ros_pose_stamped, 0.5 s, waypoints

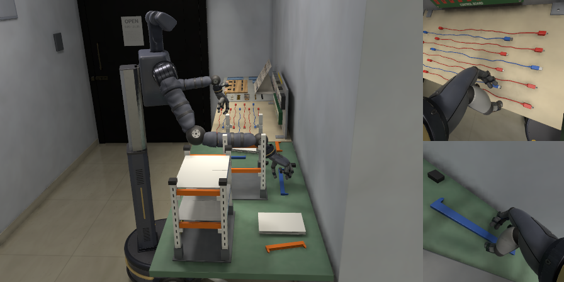R 586 -470 43, -1 0 -100, 95 -31 -1, 40, tips 15 19 124, 23 74 125, 6 74 125, -10 40 66, -22 39 60. L 480 408 136, -31 -33 -89, -80 -41 43, 40, tips 15 -19 125, 24 -74 126, 6 -75 125, -10 -40 66, -22 -39 60. Base. Camera -50 -2094 903, 16 92 -36, 98 -19 -4
right_pose: {position: {x: 0.5856, y: -0.4702, z: 0.0430}, orientation: {x: -0.808, y: -0.589, z: 0.002, w: 0.002}}
right_gripper: {position: 0.0401}
right_thumb: {thumb_x: 0.0150, thumb_y: 0.0190, thumb_z: 0.1242}
right_index: {index_x: 0.0233, index_y: 0.0738, index_z: 0.1251}
right_middle: {middle_x: 0.0059, middle_y: 0.0745, middle_z: 0.1251}
right_ring: {ring_x: -0.0100, ring_y: 0.0405, ring_z: 0.0661}
right_little: {little_x: -0.0215, little_y: 0.0387, little_z: 0.0596}
left_pose: {position: {x: 0.4796, y: 0.4082, z: 0.1357}, orientation: {x: 0.839, y: -0.492, z: -0.050, w: 0.224}}
left_gripper: {position: 0.0402}
left_thumb: {thumb_x: 0.0151, thumb_y: -0.0191, thumb_z: 0.1246}
left_index: {index_x: 0.0241, index_y: -0.0741, index_z: 0.1258}
left_middle: {middle_x: 0.0065, middle_y: -0.0745, middle_z: 0.1250}
left_ring: {ring_x: -0.0099, ring_y: -0.0405, ring_z: 0.0661}
left_little: {little_x: -0.0216, little_y: -0.0394, little_z: 0.0599}
base: {forward: 0.0000, left: 0.0000, turn_left: 0.000}

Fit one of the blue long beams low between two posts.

right_pose: {position: {x: 0.5874, y: -0.4715, z: 0.0128}, orientation: {x: -0.809, y: -0.588, z: 0.000, w: -0.003}}
right_thumb: {thumb_x: 0.0151, thumb_y: 0.0184, thumb_z: 0.1242}
right_ring: {ring_x: -0.0101, ring_y: 0.0407, ring_z: 0.0658}
right_little: {little_x: -0.0210, little_y: 0.0391, little_z: 0.0593}
left_pose: {position: {x: 0.4795, y: 0.4080, z: 0.1358}, orientation: {x: 0.839, y: -0.492, z: -0.050, w: 0.224}}
left_gripper: {position: 0.0403}
left_thumb: {thumb_x: 0.0154, thumb_y: -0.0188, thumb_z: 0.1239}
left_middle: {middle_x: 0.0064, middle_y: -0.0747, middle_z: 0.1251}
left_ring: {ring_x: -0.0099, ring_y: -0.0405, ring_z: 0.0662}
left_little: {little_x: -0.0214, little_y: -0.0394, little_z: 0.0600}
base: {forward: 0.0001, left: 0.0000, turn_left: 0.000}
